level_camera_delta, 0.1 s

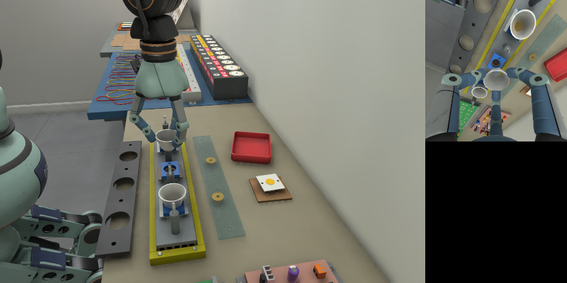R -86 282 485, 1 100 0, 98 -1 19, 42, tips 0 -28 146, 25 15 146, -27 16 147. Base. Camera 414, 1 52 85, 100 -1 0

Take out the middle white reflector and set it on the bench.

R499482510500500500485t500509497i488494496m511493496 B500500500
